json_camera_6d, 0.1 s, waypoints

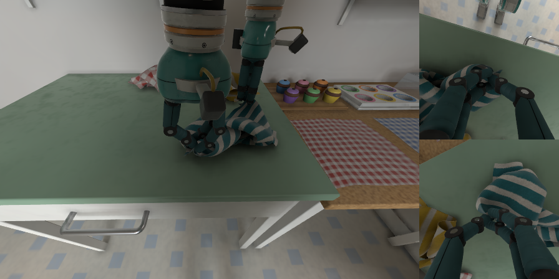R 90 -106 347, 0 70 71, -28 68 -68, 0, tips 0 -6 144, 12 6 146, -12 -1 144. L -24 4 251, -6 70 71, -97 12 -20, 0, tips 0 7 144, 12 -3 146, -12 5 144. Base. Head 0 45. Camera 1047, 0 -71 -70
{"right": {"position": [0.090, -0.106, 0.347], "rotation": [0.959, 0.205, -0.197, -0.284, 0.681, -0.675], "gripper": 0.000, "thumb": [0.000, -0.006, 0.144], "index": [0.012, 0.006, 0.146], "middle": [-0.012, -0.001, 0.144]}, "left": {"position": [-0.024, 0.004, 0.251], "rotation": [0.220, 0.702, -0.677, -0.974, 0.117, -0.195], "gripper": 0.000, "thumb": [0.000, 0.007, 0.144], "index": [0.012, -0.003, 0.146], "middle": [-0.012, 0.005, 0.144]}, "base": [0.000, 0.000, 0.000], "head": [-0.001, 0.782]}

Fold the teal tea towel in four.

{"right": {"position": [0.090, -0.109, 0.343], "rotation": [0.953, 0.216, -0.211, -0.302, 0.675, -0.673], "gripper": 0.000, "thumb": [0.000, 0.013, 0.133], "index": [0.012, -0.010, 0.138], "middle": [-0.012, -0.012, 0.138]}, "left": {"position": [-0.025, 0.001, 0.249], "rotation": [0.221, 0.700, -0.679, -0.974, 0.116, -0.196], "gripper": 0.000, "thumb": [0.000, -0.011, 0.134], "index": [0.012, 0.013, 0.138], "middle": [-0.012, 0.016, 0.137]}, "base": [0.000, 0.000, 0.001], "head": [-0.004, 0.776]}
